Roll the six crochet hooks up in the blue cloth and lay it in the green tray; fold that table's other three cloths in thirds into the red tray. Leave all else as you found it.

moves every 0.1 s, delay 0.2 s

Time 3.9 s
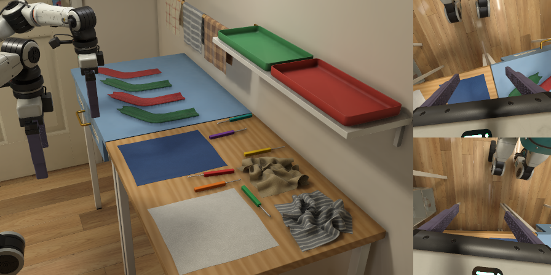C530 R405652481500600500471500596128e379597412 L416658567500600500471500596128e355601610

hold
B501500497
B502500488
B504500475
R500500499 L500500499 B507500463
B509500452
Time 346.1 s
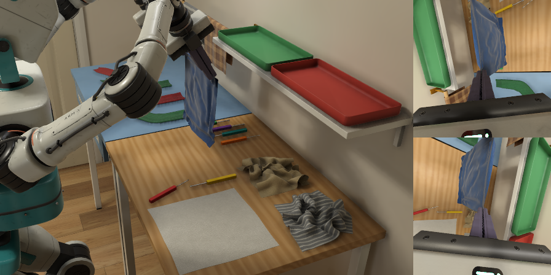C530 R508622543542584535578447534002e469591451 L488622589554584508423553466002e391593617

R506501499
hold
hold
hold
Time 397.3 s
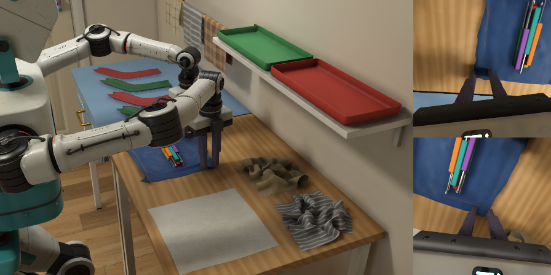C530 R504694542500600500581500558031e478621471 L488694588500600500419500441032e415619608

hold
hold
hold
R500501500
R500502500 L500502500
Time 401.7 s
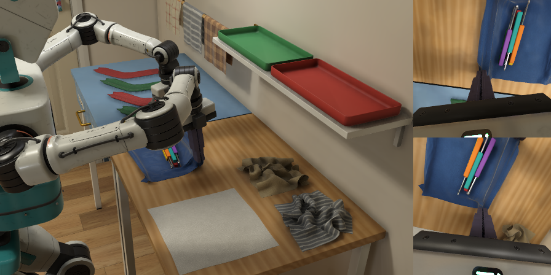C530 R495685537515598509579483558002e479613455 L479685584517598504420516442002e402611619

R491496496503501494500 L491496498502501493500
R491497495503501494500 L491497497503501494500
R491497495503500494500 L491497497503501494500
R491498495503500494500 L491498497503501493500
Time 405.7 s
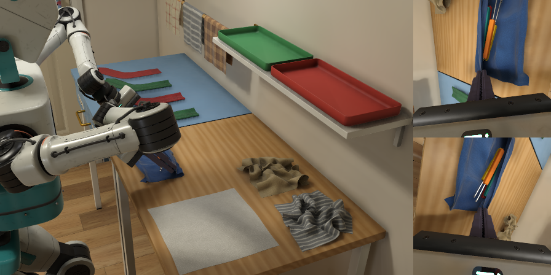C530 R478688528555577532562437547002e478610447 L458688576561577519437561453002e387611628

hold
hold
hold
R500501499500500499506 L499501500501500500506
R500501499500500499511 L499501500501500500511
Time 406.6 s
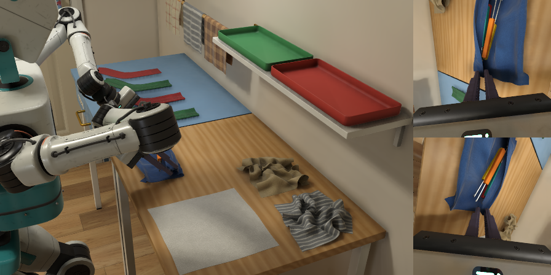C530 R477688528556577532561436547014e478610447 L458688576561577519437562453013e387611627

R495491496501500501500 L493491499
R494490496501500502500 L492490499499501501503
R493491495 L492491498
R493492495500500502503 L492493498499500501500
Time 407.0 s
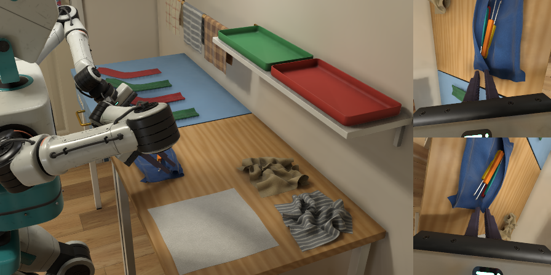C530 R475685526554578532563437546014e477608444 L455685576560578518436560453016e384609628

R492496496499501506500 L491496497498501505500
R490500497497502510504e497493496 L490499496497503509500
R489501497496502512500e498495496 L489501495496503511500
R489501497497503512500 L489501494495503512503
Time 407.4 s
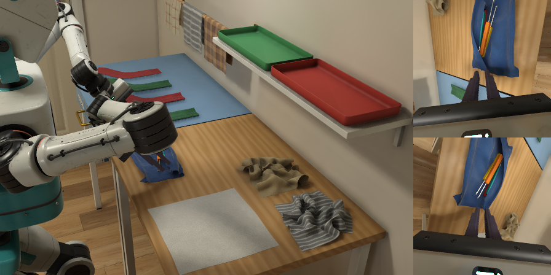C530 R472683524547583530569444547018e476606442 L451683574554583514430554453016e380607629

R488502497497503513500 L489502493495503511500
R487502497497503513503 L488502493496503511504
R487501497497503512500 L488502493496504511500
R488502496496503512500 L489502493496504511500
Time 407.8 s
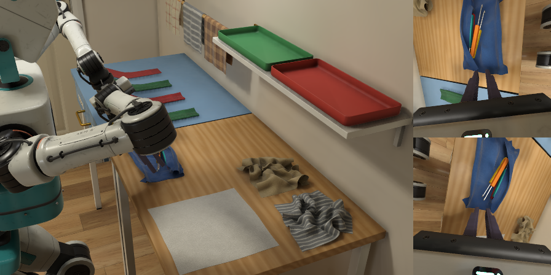C530 R466683523532592524580461546021e476606440 L445683571540592506420538453020e379606629

R489502497496502512500 L489502494496503511500e502498498
R489502497497502512500 L489501494496503511503e503498498
R490501497497503512500 L490501494496503511500e505501498
R491501498497503512503 L491502495495503512500e506502498
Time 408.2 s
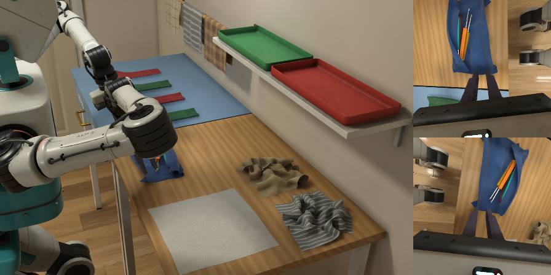C530 R461684521515597517587479544021e477608440 L441684568524597498413521456023e380606629

R492502498497503513500 L493502496495503512500
R494501499497503512500 L494501496496503510500
R497500500498502507500 L497500497498502506500
R499500500
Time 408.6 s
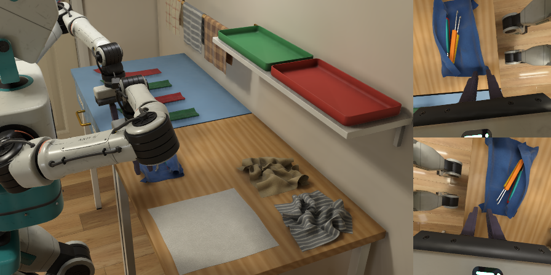C530 R457685520497599512591498540024e478612440 L437685566507599490409502459023e383607628

hold
hold
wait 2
R505498506499500499503 L502499503496500499504
R511495512498499499507 L505498507493500497507
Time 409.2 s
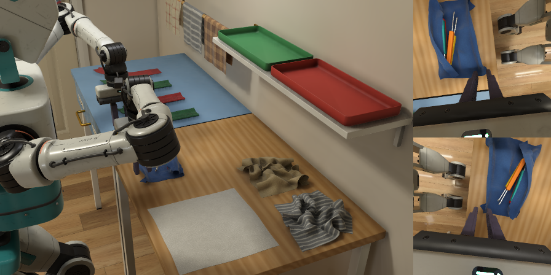C530 R457685520495599511592500540024e478612440 L437685566505599490409500459023e383607628

R515493518498499499500 L507497511492500496500
R517492521498500499510e500493523 L509495511492500497507
R518493522498500499500 L510494512492500497500
R518494523498500499500 L510494513492500496503
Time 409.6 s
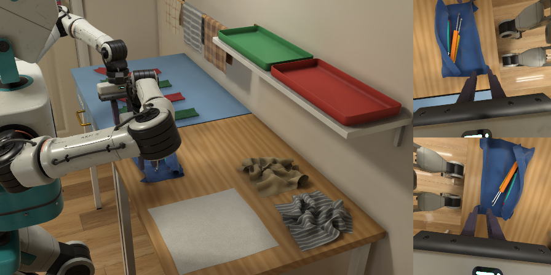C530 R462682526496600509591500541024e478610448 L439683569509597480409500459034e376612632

R516498524498500499500 L509495512492500496500
R514500525497500498500 L510495511492500497503
R514502526497500498500 L508496509492500497500
R513503526498500498500 L506497507493500497500
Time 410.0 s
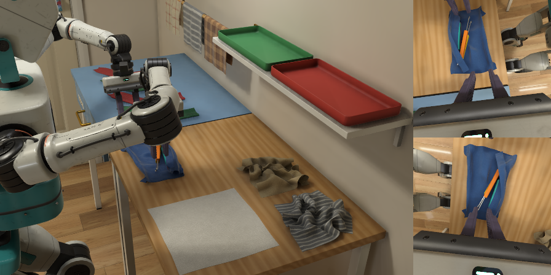C530 R469680537497600505591501541034e477610461 L444681575514594468409500460040e369617635

R511504522498500498500 L503498504496500498500
R508504518498500498500
R505506510
R502508503
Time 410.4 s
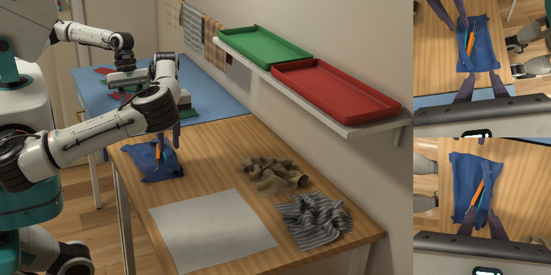C530 R475682548499600500591500541034e475611473 L446680577518590460408500460040e366620636

R501509500
R500509499
R500508500
R500507500
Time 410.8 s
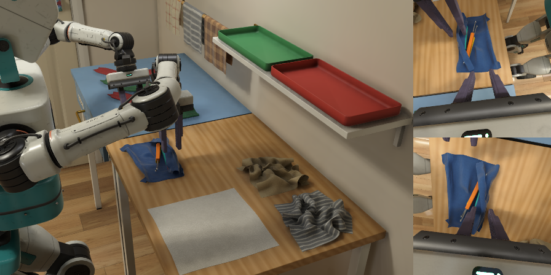C530 R475685549500600500591500541034e475613474 L446680577518590460409500460040e366620636

hold
R500501500
hold
hold
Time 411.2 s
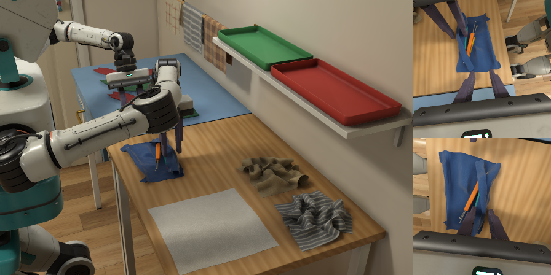C530 R475688549500600500591500541034e476614474 L446680577518590460409500460040e366620636

R500500500500500500478
hold
hold
hold
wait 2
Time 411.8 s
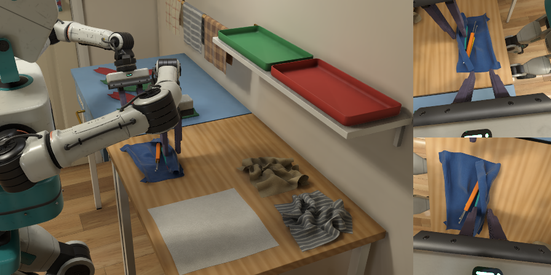C530 R475688549500600500591500541012e476614474 L446680577518590460409500460040e366620636

R500500500500500500494
R500500500500500500494
R500500500500500500495
hold
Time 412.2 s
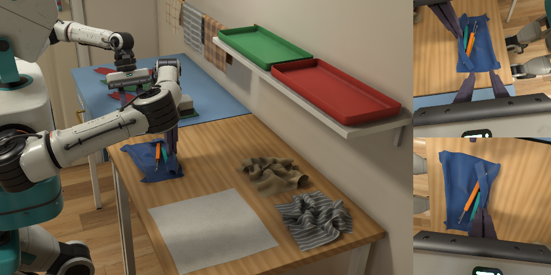C530 R475688549500600500591500541002e476614474 L446680577518590460409500460040e366620636

hold
hold
hold
R501496500
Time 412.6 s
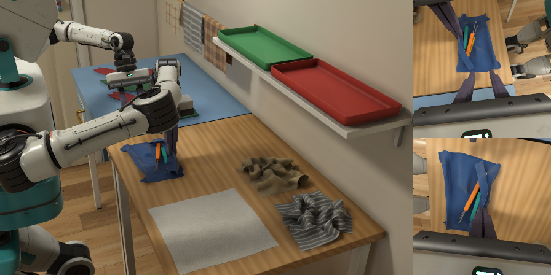C530 R475688549500600500591500541002e476614474 L446680577518590460409500460040e366620636

R502492501
R504488502
R505487502
R505489502
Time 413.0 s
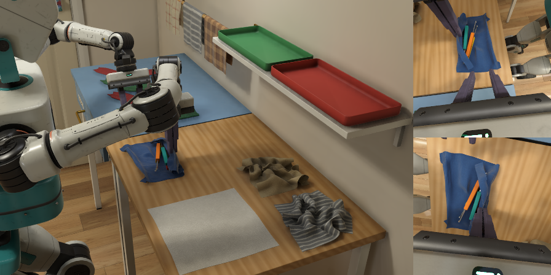C530 R476684550500600500591500541002e475613474 L446680577518590460409500460040e366620636

R506491503
R508495504
R511498505
R513500506
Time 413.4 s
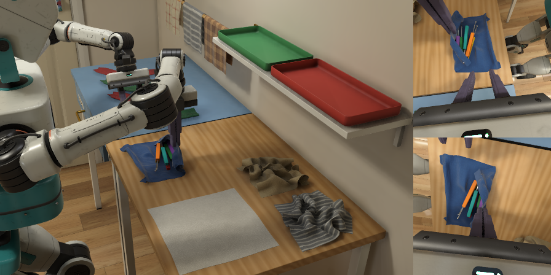C530 R479680551500600500591500541002e474612476 L446680577518590460409500460040e366620636

R514501507
R514501507
R513501506
R512504505
